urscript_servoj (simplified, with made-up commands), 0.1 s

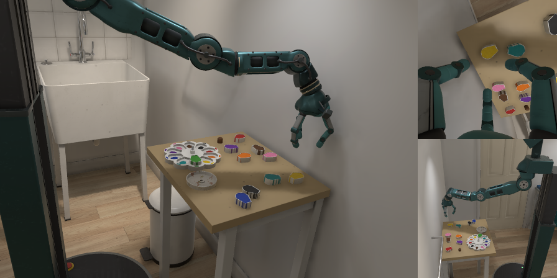R joints 11 60 34 -19 -59 -149, 701 -154 945, 0 0 -100, -79 61 0, 68, tips 0 -42 152, 37 21 152, -37 21 153. Torso joints 699. Base. Camera 127 -958 1344, 28 87 -41, 96 -28 7
servoj([0.1937, 1.0464, 0.5952, -0.3399, -1.0268, -2.5954])
rq_move(137)
set_thumb([0.000, -0.042, 0.152])
set_index([0.037, 0.021, 0.152])
set_middle([-0.037, 0.021, 0.153])
set_torso([0.699])
set_base([0.000, 0.000, 0.0000])

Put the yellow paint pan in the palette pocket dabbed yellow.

servoj([0.1937, 1.0448, 0.6167, -0.3362, -1.0445, -2.6023])
set_thumb([0.000, -0.043, 0.152])
set_index([0.037, 0.022, 0.153])
set_middle([-0.037, 0.022, 0.152])
set_torso([0.675])
